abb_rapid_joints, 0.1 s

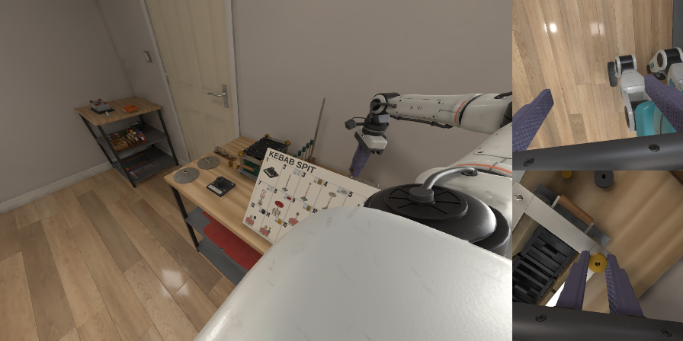R joints 64 119 -82 80 -75 78 -70, 144 -727 146, 0 0 -100, 50 -87 0, 23. L joints 12 127 26 129 -38 92 -135, 248 279 365, 0 0 -100, 0 -100 0, 128. Torso joints 338. Base. Head -52 38. Camera 123 -68 560, 49 -62 -61, -79 -61 0
T_ROB_R: MoveAbsJ [64.5,119.2,-82.3,79.7,-75.1,77.6,-70.1], vmax, fine, tool0;
T_ROB_R: g_MoveTo 23.2;
T_ROB_L: MoveAbsJ [12.0,127.4,25.9,129.0,-37.5,92.0,-135.0], vmax, fine, tool0;
T_ROB_L: g_MoveTo 128.0;
Set_torso [338.0];
Set_base [0.0,0.0,0.0];
Set_head [-52.1,37.7];

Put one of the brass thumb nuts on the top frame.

T_ROB_R: MoveAbsJ [64.5,119.1,-82.7,79.9,-75.1,77.1,-69.9], vmax, fine, tool0;
T_ROB_R: g_MoveTo 0.0;
Set_base [-0.2,0.0,0.0];
